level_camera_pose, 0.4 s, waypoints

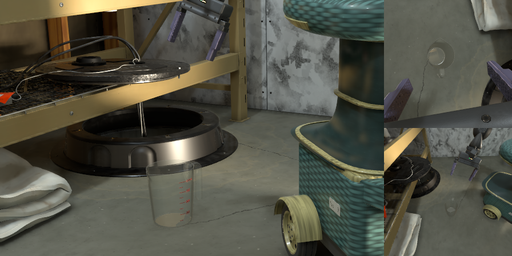R -10 196 1488, -42 91 -3, -74 -32 59, 110. Camera 640, -1 26 97, 100 4 0
R498549622458591497426468559110

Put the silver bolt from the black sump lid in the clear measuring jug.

R497550637447585504448464578102
